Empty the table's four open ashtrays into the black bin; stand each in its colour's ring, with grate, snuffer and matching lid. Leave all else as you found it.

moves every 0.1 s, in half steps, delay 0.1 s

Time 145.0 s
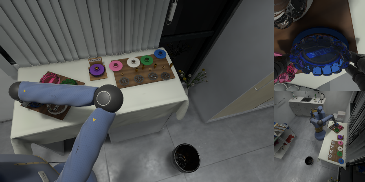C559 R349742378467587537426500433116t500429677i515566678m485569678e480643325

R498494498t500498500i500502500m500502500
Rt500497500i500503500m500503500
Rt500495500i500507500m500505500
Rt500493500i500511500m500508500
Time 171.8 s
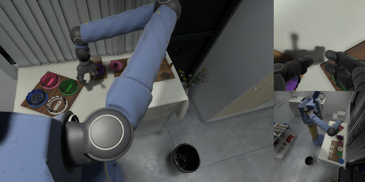C559 R441725405494600496422493438022t500477676i515522678m485522678e545598407

R629502535e626500434
R630498537500502498500e619500430
R632498537e610500427
R632500537e605504424
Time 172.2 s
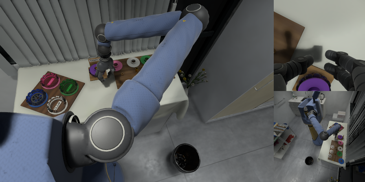C559 R469726413494600495422492438022t500477676i515522678m485522678e570598392

R632500537e595504424
R632500537502502498500e585506424
R629498535e577506426
R629498535e569510427
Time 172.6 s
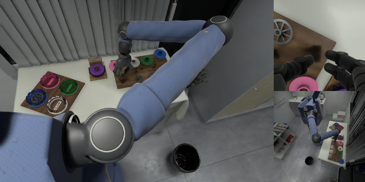C559 R498726421494600495421492439022t500477676i515522678m485522678e588599375

R619498533e559508435
R604500528e543506449
R576498522
R547498513
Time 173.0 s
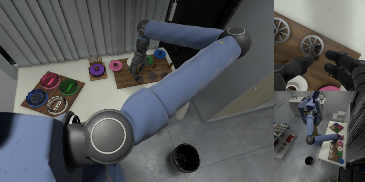C559 R520727427494600496421492439022t500477676i515521678m485521678e598600364

R522496506
R506496501
hold
hold
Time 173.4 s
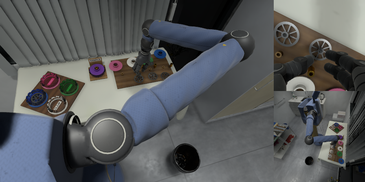C559 R523727428494600496421493439022t500477676i515521678m485521678e599600362

hold
hold
hold
R498496498
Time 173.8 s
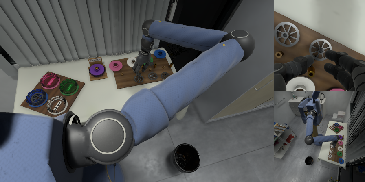C559 R523727428495600496421493439022t500477676i515521678m485521678e599600362

hold
hold
R498496498
R498500498
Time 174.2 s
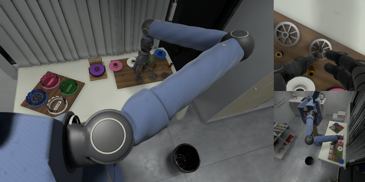C559 R523727428495600496421493439022t500477676i515521678m485521678e599600363

R495512497
R495528495
R495552495
R495566495e489528516
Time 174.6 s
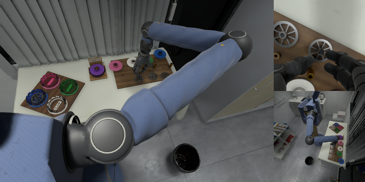C559 R523733428495600496421493439022t500477676i515521678m485521678e598603364

R495558495e493520514
R497538496
R497520496
R499512496
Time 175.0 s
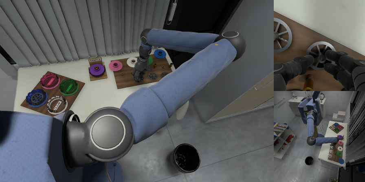C559 R522743428495600496421493439022t500477676i515521678m485521678e596606367

hold
R498500498
hold
hold
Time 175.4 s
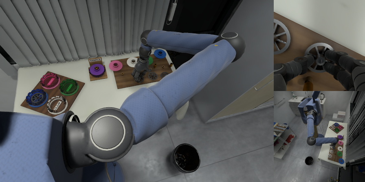C559 R522744428495600496421493439021t500477676i515521678m485521678e596606367

hold
R500500498t500504500i500496500m500496500
R502502500
R502502500500500500500t500504500i500496500m500496500
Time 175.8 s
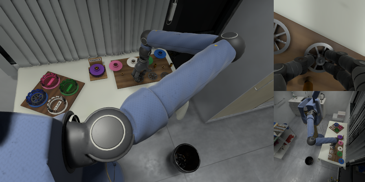C559 R522744428495600496421493439017t500480676i515519678m485519678e596606367

Rt500504500i500496500m500496500
Rt500504500i500496500m500496500
Rt500504500i500495500m500496500
Rt500505500i500500499m500501500
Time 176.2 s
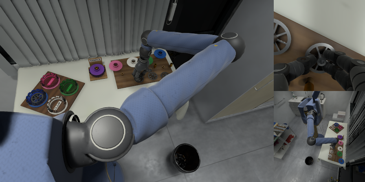C559 R523744428495600496421493439011t500483677i515517678m485517678e596606367

Rt500505500i500501500m500501500
Rt500501500i500498500m500499500
Rt500502499i500495499m500495499
Rt500505497i500492498m500493498
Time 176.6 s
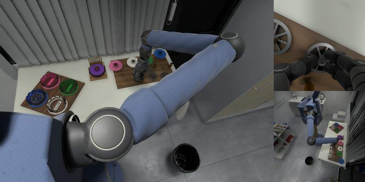C559 R523744428495600496421493439010t500485677i515517679m485517679e596606367

R497492496t500507497i500492497m500492497
R498480498t500507497i500492497
R498458498
R495430497
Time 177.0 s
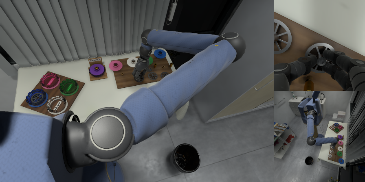C559 R523741428495600496421493439009t500485676i515516679m485517678e597605366

R482422493e504470491
R460432494
R429454494
R396474492
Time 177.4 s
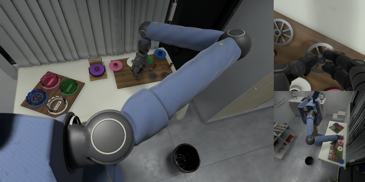C559 R515727427494600496421493439010t500484677i515516679m485517678e595600367

R375492488e433492574
R365496486e426492578
R363496487e420494577
R362496485e417502574
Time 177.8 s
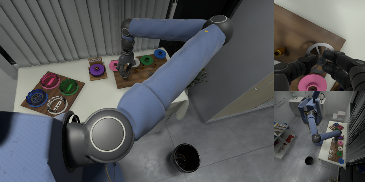C559 R488727426495600496421493439009t500484677i515516679m485517678e580598384

R362492485e409500573
R364494484e404502570
R363494487e399504567
R362498485e396508561
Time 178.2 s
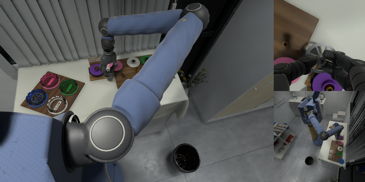C559 R459726423495600496421493439009t500484677i515516679m485517678e558597400

R363494487e391508556
R365494486e392508552
R362492485e383508548
R362496485e382510542
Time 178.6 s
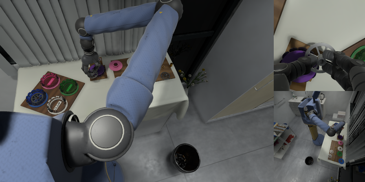C559 R431725421495600495421493439009t500484677i515516679m485517678e533598411

R362498485e383512536
R363492487e383510529
R362496485e380512524
R363496487e373512517
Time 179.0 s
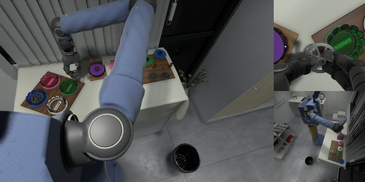C559 R402725419495600495421493439009t500484677i515516679m485517678e506600418

R365494486e376510510
R365494486e381512505
R375496486e390512499
R389494487e399510496
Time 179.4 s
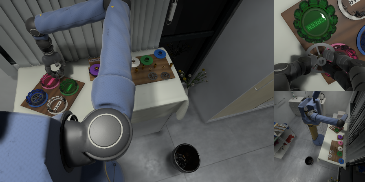C559 R374725417495600495421493439009t500484677i515516679m485517678e479601419

R418496490e425512494
R447498492e452510495
R473500495e479506498
hold
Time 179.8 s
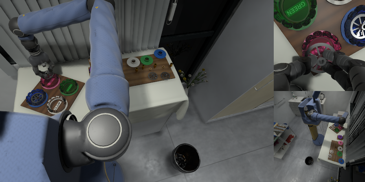C559 R361725415495600495421493439009t500484677i515516679m485517678e467602418

hold
hold
hold
hold
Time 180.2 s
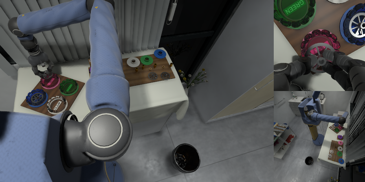C559 R361724416495600496421493439009t500484677i515516679m485517678e467602418

hold
hold
R499498496
hold
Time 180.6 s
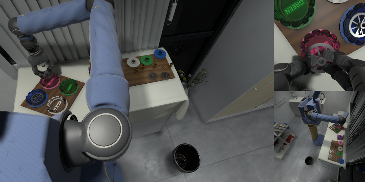C559 R361725416495600496421493439009t500484677i515516679m485517678e467602419

hold
hold
R497512496
R499530494
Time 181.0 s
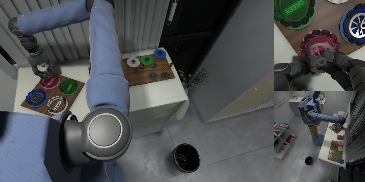C559 R361725415495600496421493439009t500484677i515516679m485517678e467603418

R498554490
R498566490
R498560492
R499540496
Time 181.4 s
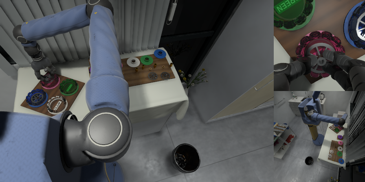C559 R361738414495600495421493439009t500484677i515516679m485517678e465611419

R500522498
R500512498
hold
R497500496
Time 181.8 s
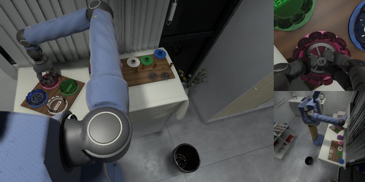C559 R362742414495600496421493439009t500484676i515516679m485516678e465614419

hold
hold
R499496496e498498502
Rt500505498i500494498m500494498e496494501
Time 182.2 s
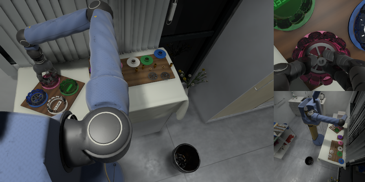C559 R361742414495600496421493439009t500484676i515516679m485516678e465614419

R498496498t500500499i500499499m500499499
Rt500495500i500503500m500503500
Rt500494500i500504499
Rt500494501i500504500m500504500
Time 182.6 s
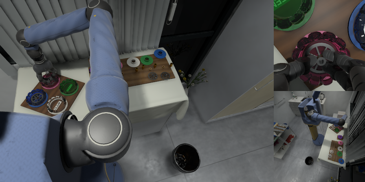C559 R361741414495600496421493439015t500481676i515518678m485518678e465613418

Rt500498500i500501500m500501500
R500490498t500498500i500502500m500503500
R499478496t500497500i500503500
R500454498t500498500i500502500m500502500
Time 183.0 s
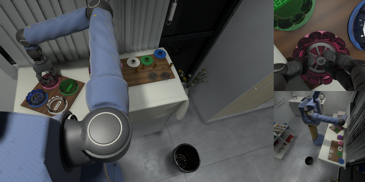C559 R361739414495600496421493439021t500478677i515520678m485521678e465612419

R502430498
R516426501
R539438502
R571462506e573472506
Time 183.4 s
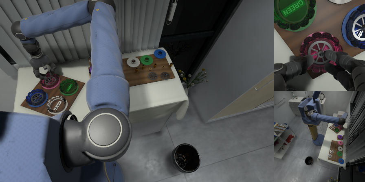C559 R365726415494600496421493439022t500477677i515521678m485521678e471603419

R600484511e597478505
R621496515
R629502515
R631500515e625496492
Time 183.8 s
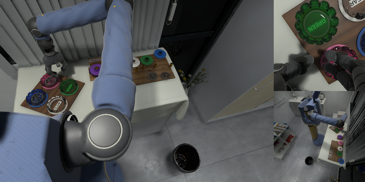C559 R389724417494600496421493439022t500477677i515521678m485521678e495600419

R633500512e626492485
R633500514e626494479
R633500514e627498473
R633500514e628498466
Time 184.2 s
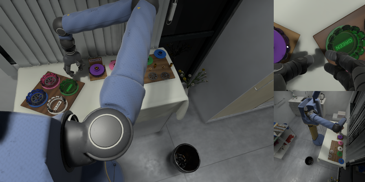C559 R418725421494600496421493439022t500477677i515521678m485521678e522598415

R631500515e621500462
R631502515e619498454
R633500514e616496448
R633500514e617498442
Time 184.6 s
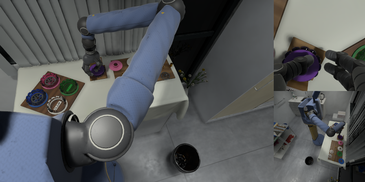C559 R447726424494600496421493439022t500477677i515521678m485521678e548598405

R634496516e610498439
R635502514e604504437
R633498514e602502431
R633502514e596504428
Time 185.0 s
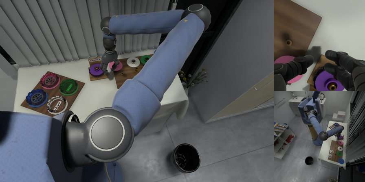C559 R475726427494600496421492439022t500477677i515521678m485521678e571597391

R633500514e588506428
R631498515e583506426
R633500514e573508428
R633500514e571510427
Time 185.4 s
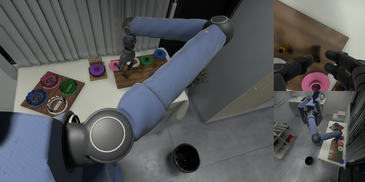C559 R504727430494600496421492439022t500477677i515521678m485521678e588598375

R633498514e562510431
R633498514e554508434
R631500515e549510437
R621498513e540510445
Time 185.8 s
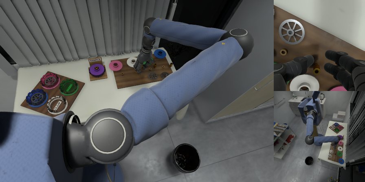C559 R532727434494600495421492439022t500477677i515521678m485521678e601600360

R602498510e530510457
R575496508e517508474
R548498505e509504486
R523498502
